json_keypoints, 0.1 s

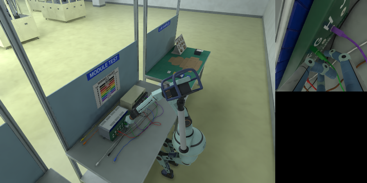R 482 242 62, 49 0 -87, -87 -1 -49, 26, tips 0 28 102, 15 9 146, -16 9 147. Base. Camera -198 1156 1350, 40 -68 -61, -87 -50 -1
{"arm": {"points": [423.1, 241.3, 166.4, 502.5, 242.0, 73.4, 462.2, 241.3, 50.6], "thumb": [0.0, 28.1, 102.2], "index": [15.2, 8.8, 146.3], "middle": [-15.7, 8.6, 146.5]}, "base": [0.0, 0.0, 0.000]}

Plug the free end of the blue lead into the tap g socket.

{"arm": {"points": [414.0, 250.9, 185.4, 493.1, 252.3, 92.3, 453.3, 251.2, 69.7], "thumb": [0.0, 28.0, 102.2], "index": [14.5, 8.2, 145.6], "middle": [-15.0, 8.0, 145.9]}}
